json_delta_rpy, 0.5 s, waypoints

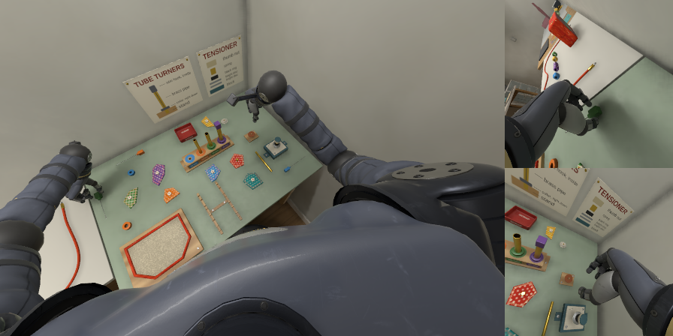R 540 -175 1013, 0 0 -100, 100 0 0, 20, tips 15 23 124, 15 71 126, 6 43 74, -10 40 66, -22 39 59. L 517 523 829, -14 -5 -99, 29 -96 0, 14, tips 15 -26 124, 15 -67 126, 6 -43 74, -10 -40 66, -22 -39 60. Base. Camera 108 -21 1500, 41 -14 -90, -33 -94 0

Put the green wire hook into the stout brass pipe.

{"right": {"position": {"x": 0.0, "y": 0.1, "z": 0.0}, "thumb": {"thumb_x": 0.1, "thumb_y": -0.4, "thumb_z": 0.0}, "index": {"index_x": -0.1, "index_y": 0.1, "index_z": -0.1}, "middle": {"middle_x": -0.1, "middle_y": 0.2, "middle_z": -0.3}, "ring": {"ring_x": 0.0, "ring_y": -0.1, "ring_z": 0.0}, "little": {"little_x": 0.2, "little_y": 0.0, "little_z": -0.3}}, "left": {"position": {"x": -0.2, "y": 0.4, "z": -13.9}, "rotation": {"roll": 0.4, "pitch": -0.2, "yaw": 0.0}, "thumb": {"thumb_x": 0.1, "thumb_y": -2.0, "thumb_z": 0.0}, "index": {"index_x": -0.1, "index_y": 1.3, "index_z": 0.0}, "middle": {"middle_x": -0.1, "middle_y": 0.1, "middle_z": 0.0}, "ring": {"ring_x": 0.0, "ring_y": -0.1, "ring_z": 0.1}, "little": {"little_x": 0.2, "little_y": 0.0, "little_z": 0.1}}}
